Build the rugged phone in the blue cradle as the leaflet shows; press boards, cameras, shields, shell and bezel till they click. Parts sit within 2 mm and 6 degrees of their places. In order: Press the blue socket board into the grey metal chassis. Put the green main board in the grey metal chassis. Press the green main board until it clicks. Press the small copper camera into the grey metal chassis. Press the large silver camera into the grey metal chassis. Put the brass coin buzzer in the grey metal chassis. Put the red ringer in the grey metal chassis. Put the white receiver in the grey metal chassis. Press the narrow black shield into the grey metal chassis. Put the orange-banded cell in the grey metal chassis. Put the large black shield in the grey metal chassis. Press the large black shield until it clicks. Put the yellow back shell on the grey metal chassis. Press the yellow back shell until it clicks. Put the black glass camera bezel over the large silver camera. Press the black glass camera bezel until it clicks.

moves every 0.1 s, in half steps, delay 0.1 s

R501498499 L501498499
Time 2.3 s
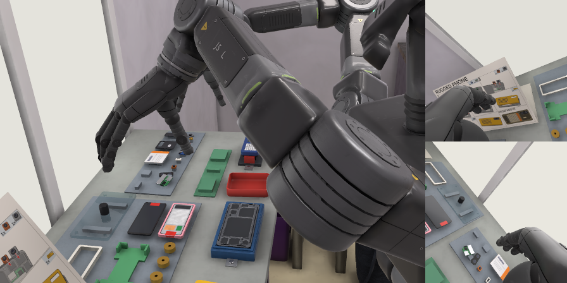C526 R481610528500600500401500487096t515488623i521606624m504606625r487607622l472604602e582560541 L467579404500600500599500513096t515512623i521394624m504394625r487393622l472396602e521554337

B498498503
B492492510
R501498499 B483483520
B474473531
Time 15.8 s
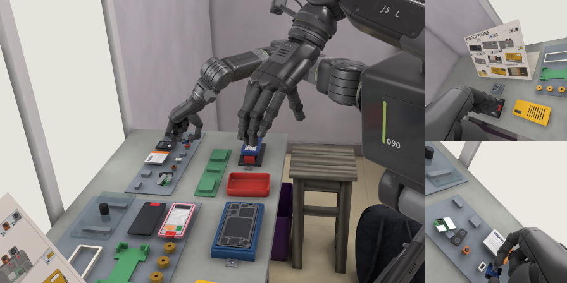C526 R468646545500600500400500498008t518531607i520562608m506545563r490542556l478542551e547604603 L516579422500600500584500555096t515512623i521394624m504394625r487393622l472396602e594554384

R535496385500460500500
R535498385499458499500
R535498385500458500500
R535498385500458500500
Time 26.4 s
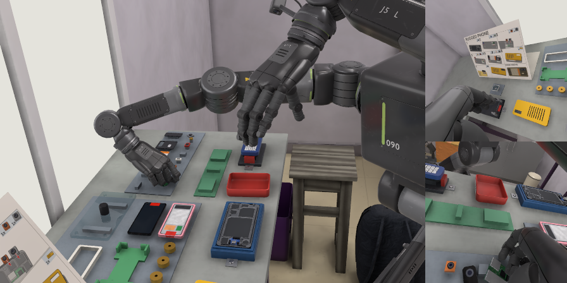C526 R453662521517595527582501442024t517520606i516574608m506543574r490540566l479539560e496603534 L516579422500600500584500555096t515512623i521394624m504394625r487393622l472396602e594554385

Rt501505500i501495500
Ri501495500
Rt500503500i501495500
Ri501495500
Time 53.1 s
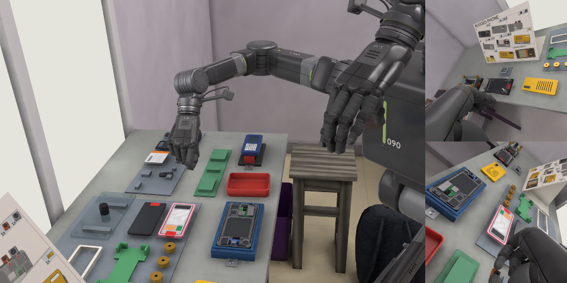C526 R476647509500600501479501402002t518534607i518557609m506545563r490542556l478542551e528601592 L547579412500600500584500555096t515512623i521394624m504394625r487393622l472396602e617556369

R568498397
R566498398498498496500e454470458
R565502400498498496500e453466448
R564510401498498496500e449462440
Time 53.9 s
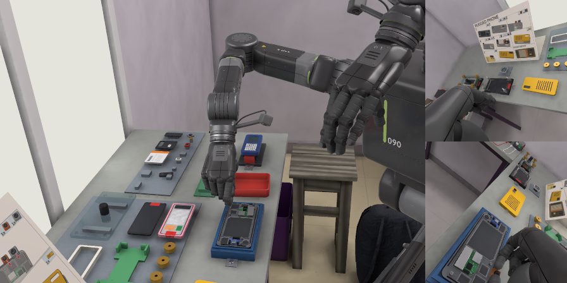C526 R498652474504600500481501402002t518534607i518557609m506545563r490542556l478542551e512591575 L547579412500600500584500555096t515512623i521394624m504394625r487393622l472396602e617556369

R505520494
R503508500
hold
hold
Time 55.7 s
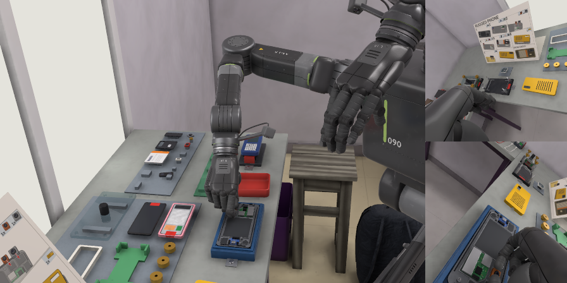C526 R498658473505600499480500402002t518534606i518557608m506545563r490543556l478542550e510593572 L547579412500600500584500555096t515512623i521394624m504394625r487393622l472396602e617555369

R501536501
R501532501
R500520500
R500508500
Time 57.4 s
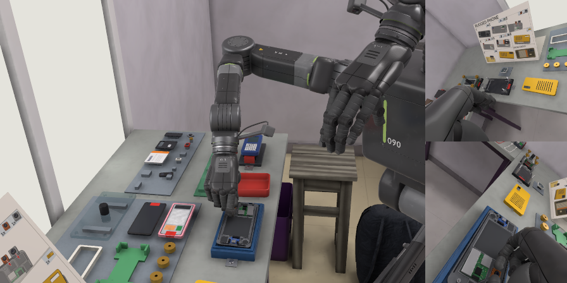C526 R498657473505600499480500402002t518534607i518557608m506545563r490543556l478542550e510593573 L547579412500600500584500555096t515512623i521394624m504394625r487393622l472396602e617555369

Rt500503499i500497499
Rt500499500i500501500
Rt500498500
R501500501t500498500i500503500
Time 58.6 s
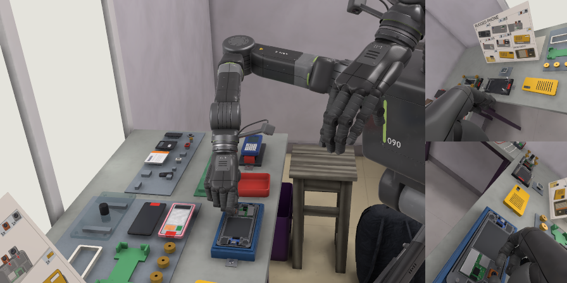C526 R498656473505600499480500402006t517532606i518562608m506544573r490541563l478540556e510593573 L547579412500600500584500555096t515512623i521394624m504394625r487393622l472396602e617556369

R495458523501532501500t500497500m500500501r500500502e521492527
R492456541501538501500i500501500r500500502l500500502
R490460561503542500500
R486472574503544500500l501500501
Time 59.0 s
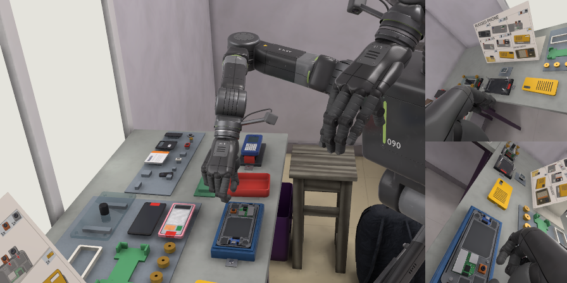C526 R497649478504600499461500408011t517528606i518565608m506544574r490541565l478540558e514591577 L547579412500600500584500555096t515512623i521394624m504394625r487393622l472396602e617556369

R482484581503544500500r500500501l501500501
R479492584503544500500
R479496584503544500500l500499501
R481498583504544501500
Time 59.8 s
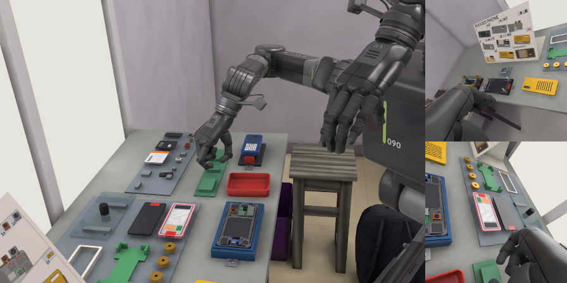C526 R489646510503600499417502444012t517528606i518566608m506544574r490541566l478539560e534605597 L547579412500600500584500555096t515512623i521394624m504394625r487393622l472396602e617556369

R479498582503544500500e545538519
R479498582501544501500e545536517
R479498582503542500500e542530517
R481498583503544500500e540526515
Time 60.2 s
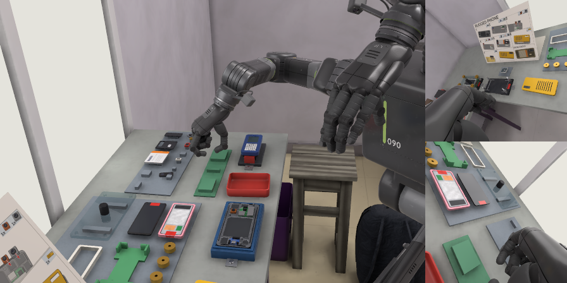C526 R485646525503600498405502470012t517528606i518566608m506544574r490541566l478539560e543612601 L547579412500600500584500555096t515512623i521394624m504394625r487393622l472396602e617556369

R481498583503544500500e534522510
R479498584501544501500e534520507
R478498583501542501500e530518506
R479500582503542500500
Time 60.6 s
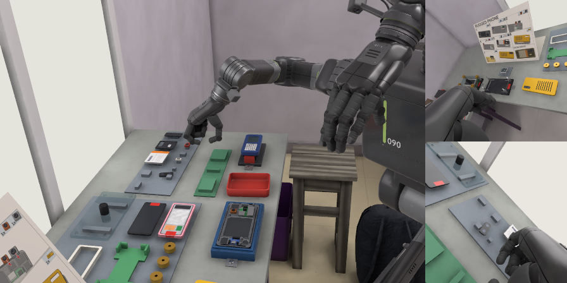C526 R481646541502600498400502497012t517528606i518566608m506544574r490541566l478539560e551617603 L547579412500600500584500555096t515512623i521394624m504394625r487393622l472396602e617556369

R479500582503544500500
R479498582504544501500
R479498582503544503500e511506502
R481498583501544501500e510510501
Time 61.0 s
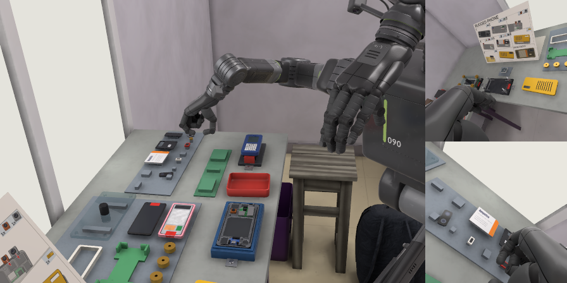C526 R477646557502600499403502525012t517528606i518566608m506544574r490541566l478539560e555618604 L547579412500600500584500555096t515512623i521394624m504394625r487393622l472396602e618556369

R481498583501544501500e506508500
R479496584501544501500e503500500
R479500582503542500500e497496500
R479504582501542501500e497496500
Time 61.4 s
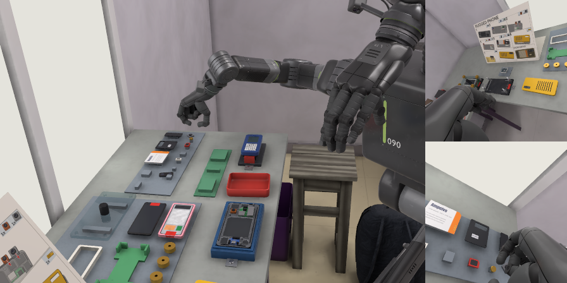C526 R473646573501600499414501552012t517528606i518566608m506544574r490541566l478539560e556620604 L547579412500600500584500555096t515512623i521394624m504394625r487393622l472396602e617556369

R481516577501544501500e497498500
R482530573501544501500e497496500
R487542556501544501500e489494498
R492548539501542501500e484492496
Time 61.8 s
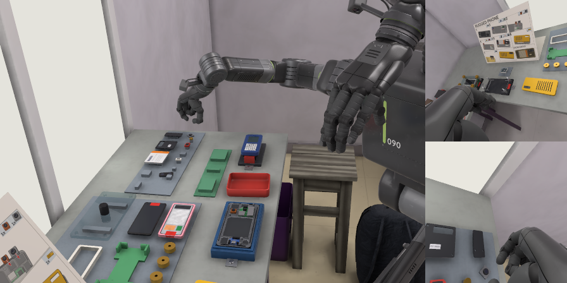C526 R469650588500600499432501573012t517528606i518566608m506544574r490541566l478539560e556619604 L547579412500600500584500555096t515512623i521394624m504394625r487393622l472396602e617556369

R497544519501536501500e480492495
R496530507501528501500e480490495
R500516500500516500500e487496496
R500504497500508500500
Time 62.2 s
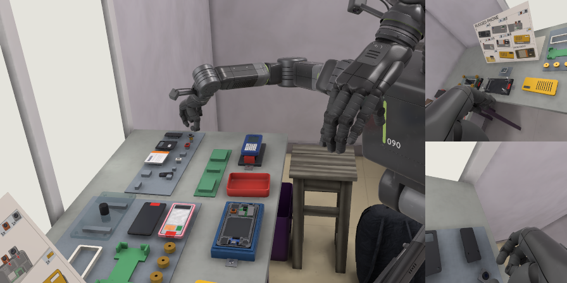C526 R468658592500600500450500587012t517528606i518566608m506544574r490541566l478539560e553618604 L547579412500600500584500555096t515512623i521394624m504394625r487393622l472396602e617556369

hold
R501498499
hold
R501504499500498500500
R501514499501494499500
R503524497
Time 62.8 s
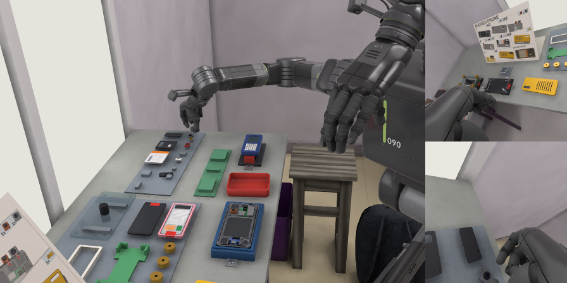C526 R468658592500600500451500587012t517528606i518566608m506544574r490541566l478539560e552618603 L547579412500600500584500555096t515512623i521394624m504394625r487393622l472396602e618556369

R501524499
R500516497
R500510497
R500504497
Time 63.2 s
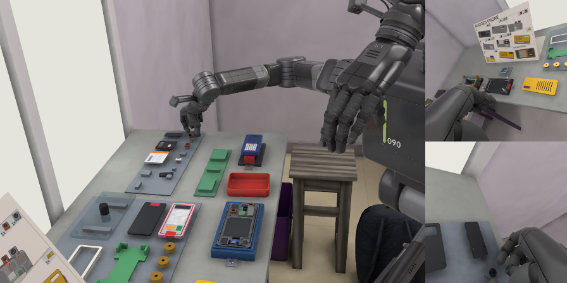C526 R468663592501600500449500586012t517528606i518566608m506544574r490541566l478539560e553617604 L547579412500600500584500555096t515512623i521394624m504394625r487393622l472396602e618556369

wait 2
Rt500502500i500497500
Rt500505500i500495500
hold
Ri500495500
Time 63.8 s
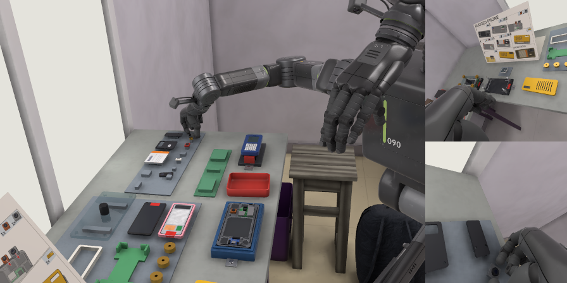C526 R468664591500600500449500586009t517530606i518563608m506544574r490541566l478539560e553617604 L547579412500600500584500555096t515512623i521394624m504394625r487393622l472396602e618556369

Rt500502500i500495500
Rt500498499i500498499
Rt501501498i501497497m500500498r500500498l501501498
Rt501504497i501495496m500500497r500500497
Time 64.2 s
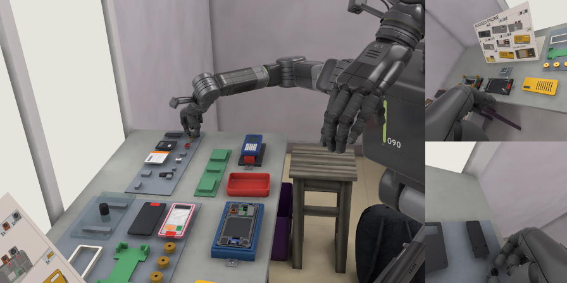C526 R468664591500600500449500586006t517532607i518560609m506544574r490541566l478539560e553617604 L547579412500600500584500555096t515512623i521394624m504394625r487393622l472396602e618556369

R501496499i501496498m500500497l501501497
R501490499t500506498i501494498m500500497r500500497
R501480499m500500497r500500497l500500498
R501458499i501493497m500500497l500500498
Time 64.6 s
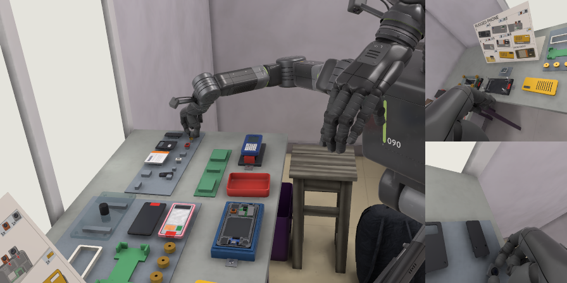C526 R468663591500600500449500586005t518532606i518561608m506544571r490541563l479540557e553617604 L547579412500600500584500555096t515512623i521394624m504394625r487393622l472396602e618556369

R501442499t500506497m500500497r500500497l500500498
R501452499e496500499
R500476497m500500497r500500497l500501498e499508499
R501494499e499506499
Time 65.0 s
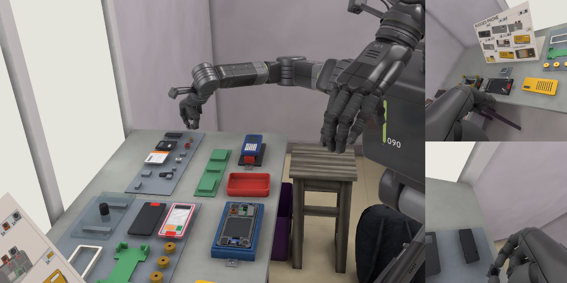C526 R468655591500600500449500586005t518532607i518561608m506544567r490540560l479540554e552617604 L547579412500600500584500555096t515512623i521394624m504394625r487393622l472396602e618556369

Rm500500497r500501497l500501498
hold
hold
Rm500501499r499501499l500501499
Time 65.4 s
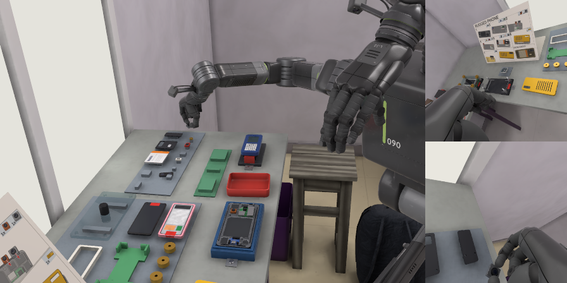C526 R468655592500600500449500586005t518532607i518561608m506544564r491541557l478541552e552617603 L547579412500600500584500555096t515512623i521394624m504394625r487393622l472396602e617556369

R500498497
R498498496
hold
hold
hold
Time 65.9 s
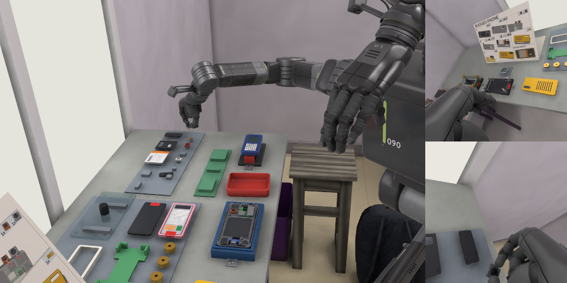C526 R468655591500600500449500586006t518532607i518561608m506545563r490542556l478542551e552617603 L547579412500600500584500555096t515512623i521394624m504394625r487393622l472396602e617556369

R504480493500494500500t500507496i502492496r500501500
R506462481500490500500t500511494i502488494
R512452457500484500500t500512494
R520456431500482500500t500513493i502487493
R527470405500478500500e487496496
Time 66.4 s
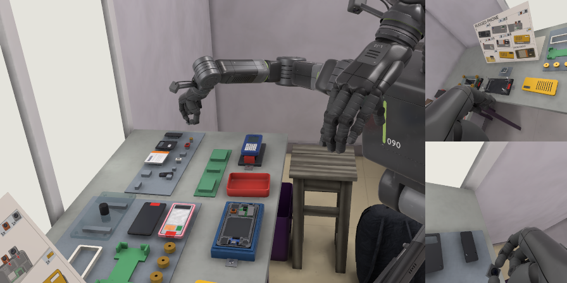C526 R469650588500600500445500583006t518532607i518560608m506545563r490543556l478542551e552617603 L547579412500600500584500555096t515512623i521394624m504394625r487393622l472396602e617556369

R531482393500478500500e479492494
R533492387500478500500e473488491
R533496384500478500500e466480490
R533496384500478500500e458474486
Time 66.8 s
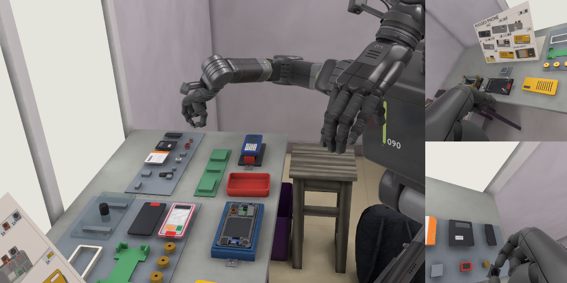C526 R474646570500600501434500575006t517532607i518560608m506545563r490543556l478542551e548615603 L547579412500600500584500555096t515512623i521394624m504394625r487393622l472396602e617556369

R535500385499478499500
R532498385499478499500
R532498385499478499500
R532498385500478500500
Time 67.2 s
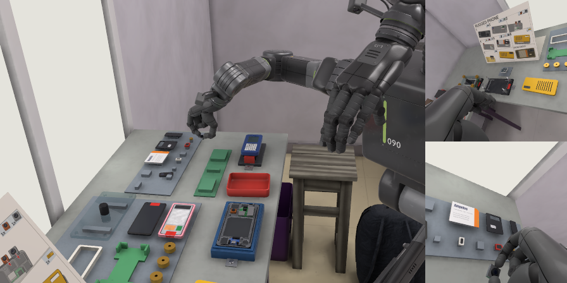C526 R481646548500600500424499565006t517532607i518560608m506545563r490543556l478542551e539609599 L547579412500600500584500555096t515512623i521394624m504394625r487393622l472396602e617556369

R535498385499478499500
R535498385499478499500
R533498384499478499500e422438425
R532498385500478500500e423432415
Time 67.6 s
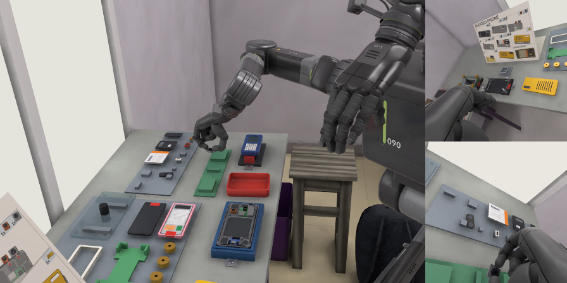C526 R487646527500600500415500553006t517532607i518560608m506545563r490543556l478542551e525599590 L547579412500600500584500555096t515512623i521394624m504394625r487393622l472396602e617556369

R533498387500478500500
R533496387500478500500
R535498385499478499500
R533504387499478499500
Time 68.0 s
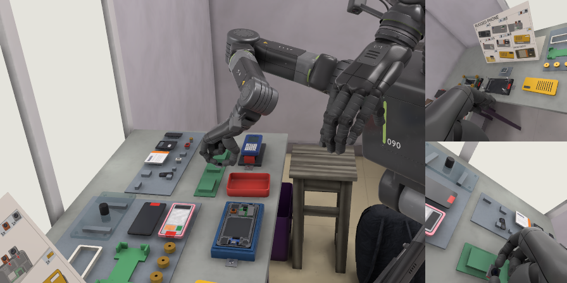C526 R493646506500600501409499541006t517532607i518560608m506545563r490543556l478542551e511587573 L547579412500600500584500555096t515512623i521394624m504394625r487393622l472396602e617556369

R534514390499478499500e454470387
R529530407500478500500e465484397
R522544428500480500500
R514546458499482501500
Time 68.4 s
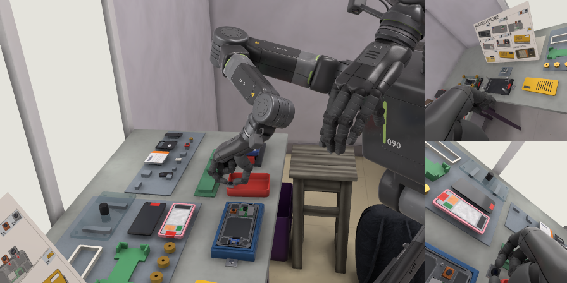C526 R498649486500600501404500527006t517532607i518560608m506545563r490543556l478542551e502581551 L547579412500600500584500555096t515512623i521394624m504394625r487393622l472396602e617556369

R506538481499486501500
R503520497 L503498503
hold
hold
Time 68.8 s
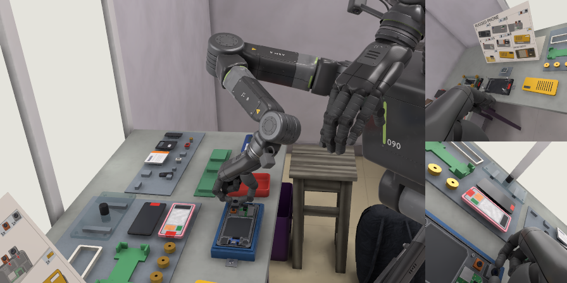C526 R500656480500600501402499518006t517532607i518560608m506545563r490543556l478542551e500584545 L547579412500600500584500555096t515512623i521394624m504394625r487393622l472396602e617556369

hold
hold
hold
R503498503
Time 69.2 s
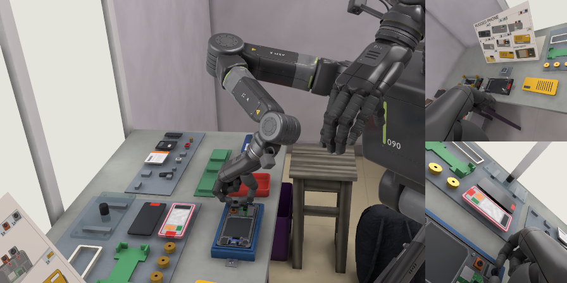C526 R500657480500600501402499518006t517532607i518560608m506545563r490543556l478542551e500584545 L547579412500600500584500555096t515512623i521394624m504394625r487393622l472396602e617556369

hold
hold
hold
R501498499497504500500
R499500499496506499500
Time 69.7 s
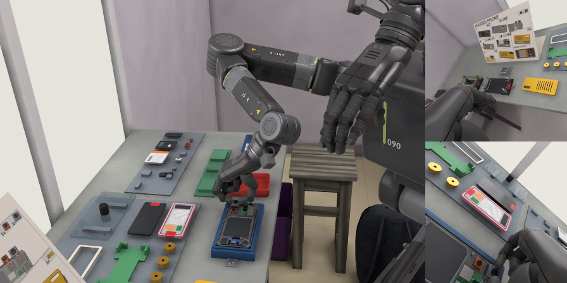C526 R500657480500600501402499518006t517532607i518560608m506545563r490543556l478542551e500584545 L547579412500600500584500555096t515512623i521394624m504394625r487393622l472396602e617556369

R499502499496506499500
R499504499
R501506499
R503508500
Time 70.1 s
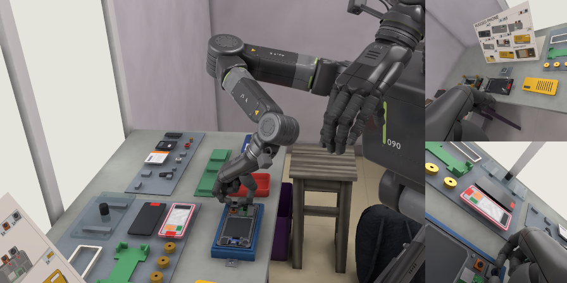C526 R500657480500600498402501522006t517532607i518560608m506545563r490543556l478542551e500585546 L547579412500600500584500555096t515512623i521394624m504394625r487393622l472396602e617556369

R503514500
R504520501
R501530501
R501536501
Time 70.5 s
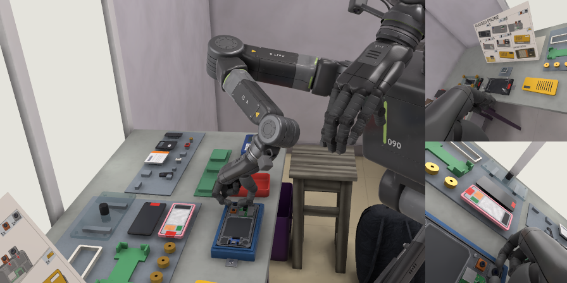C526 R500658480499600498402500522006t517532606i518561608m506545563r490543556l478542551e499586545 L547579412500600500584500555096t515512623i521394624m504394625r487393622l472396602e617556369

R501536501t502512495
R500532503e497506492
R500522503
R500510503
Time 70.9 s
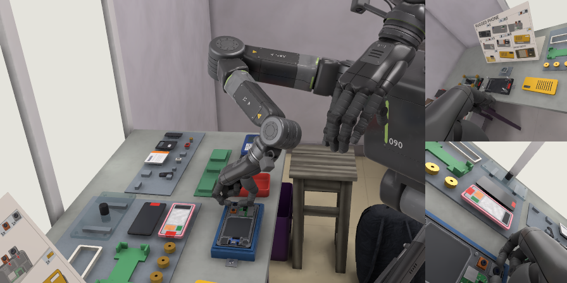C526 R500659480498600497402499522006t517533604i518562606m506545563r490543556l478542551e499586545 L548579412500600500584500555096t515512623i521394624m504394625r487393622l472396602e617556369

R500500503
R501494501
hold
R501496501
